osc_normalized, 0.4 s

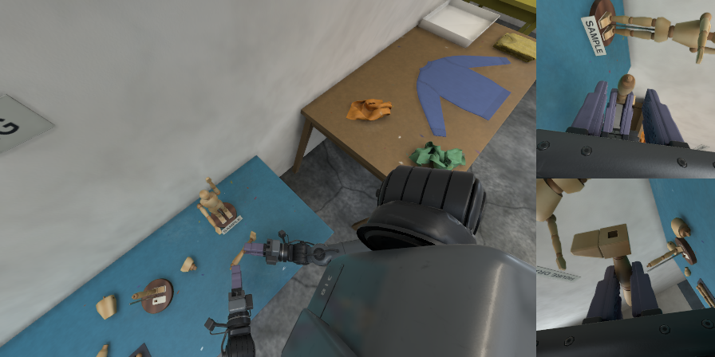R 283 -41 154, 88 47 -2, -20 33 -92, 17. L 264 42 188, 64 -67 -38, 19 -34 92, 43. Base. Camera 193 -50 911, 22 -34 -91, -83 -55 0

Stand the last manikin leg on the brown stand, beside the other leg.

[0.000, 0.000, 0.000, 0.000, 0.000, 0.000, 0.99, 0.115, -0.115, -0.066, -0.021, 0.004, 0.001, 0.08, 0.000, 0.000, 0.000]
